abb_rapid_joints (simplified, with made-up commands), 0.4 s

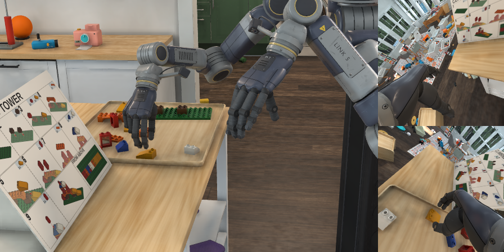R joints 32 48 -63 84 58 -71 -23, 528 -61 56, 0 0 -100, 53 85 -1, 42, tips 15 18 124, 24 75 125, 6 75 125, -10 40 66, -21 39 60. L joints 77 60 -51 131 50 -116 44, 369 345 232, 1 0 -100, -91 -42 -1, 96, tips 15 12 123, 21 -106 124, 4 -106 125, -13 -107 122, -28 -104 102. Torso joints 558. Base. Camera 714 1312 617, -20 -91 -36, -97 23 -4
T_ROB_R: MoveAbsJ [32.2,48.2,-63.5,84.3,58.0,-71.4,-23.4], v10, fine, tool0;
T_ROB_R: g_MoveTo 41.9;
T_ROB_R: Set_thumb [15.1,18.0,124.1];
T_ROB_R: Set_index [24.0,74.8,124.8];
T_ROB_R: Set_middle [6.3,75.1,125.0];
T_ROB_R: Set_ring [-9.7,39.9,65.7];
T_ROB_R: Set_little [-21.0,38.8,59.7];
T_ROB_L: MoveAbsJ [77.3,59.8,-51.1,131.3,49.9,-115.5,43.6], v10, fine, tool0;
T_ROB_L: g_MoveTo 96.0;
T_ROB_L: Set_thumb [15.0,12.0,123.1];
T_ROB_L: Set_index [21.1,-105.7,124.2];
T_ROB_L: Set_middle [4.0,-106.2,125.3];
T_ROB_L: Set_ring [-12.6,-106.9,121.5];
T_ROB_L: Set_little [-28.2,-104.4,102.2];
Set_torso [557.9];
Set_base [0.0,0.0,0.0];

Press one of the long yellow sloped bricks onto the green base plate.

T_ROB_R: MoveAbsJ [32.4,47.5,-63.7,84.0,57.7,-70.9,-24.0], v10, fine, tool0;
T_ROB_R: g_MoveTo 40.4;
T_ROB_R: Set_thumb [15.2,20.0,124.0];
T_ROB_R: Set_index [23.4,74.1,124.8];
T_ROB_R: Set_middle [6.3,74.1,125.0];
T_ROB_R: Set_ring [-9.7,39.8,65.7];
T_ROB_R: Set_little [-21.6,38.7,59.7];
